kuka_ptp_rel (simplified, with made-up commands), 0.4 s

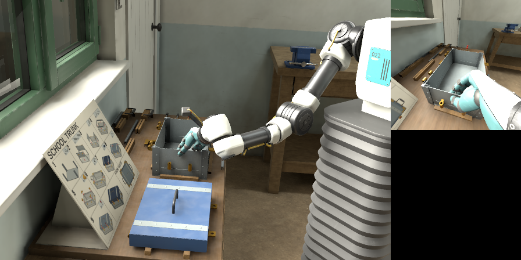R joints 40 -3 52 -53 -98 142, 562 -362 120, 38 -42 -83, -68 -73 6, 0, tips 15 40 123, 24 52 125, 6 53 125, -10 37 59, -21 38 54. Torso joints 359. Base. Camera 1339 761 765, -55 -74 -38, -81 58 4

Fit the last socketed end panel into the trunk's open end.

PTP_REL {A1 0.16, A2 0.02, A3 0.03, A4 0.00, A5 -0.11, A6 -0.16}
GRIP(4.1)
SET_thumb({thumb_x -2.0, thumb_y -20.5, thumb_z 6.7})
SET_index({index_x 1.7, index_y 10.9, index_z 2.2})
SET_middle({middle_x 0.1, middle_y 11.0, middle_z 3.7})
SET_little({little_x -0.8, little_y -0.7, little_z -0.9})
